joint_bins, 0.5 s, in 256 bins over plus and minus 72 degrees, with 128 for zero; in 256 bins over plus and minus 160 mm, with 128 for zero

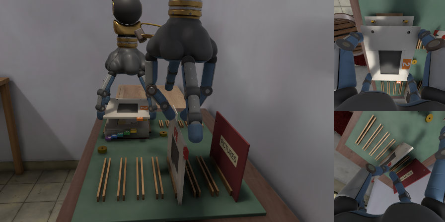R joints 38 96 -108 99 93 -72 59, 701 -173 1050, 0 0 -100, 100 0 0, 8, tips 0 -14 179, 146 0 157, -1 14 179, -145 0 158. L joints 30 99 -121 112 87 -57 -55, 591 95 970, 0 -1 -100, 71 71 -1, 185, tips 0 106 179, 97 -1 180, 3 -98 180, -100 2 180. Torso joints 454. Base. Camera 613 -627 1217, 13 93 -34, 99 -12 5

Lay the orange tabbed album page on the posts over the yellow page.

128 127 128 127 128 128 128 10 128 128 128 128 128 128 128 128 128 128 128 128 128 128 128 128 128 128 128 222 128 128 128 128 129 128 127 128 128 129 127 128 128 128 128 128
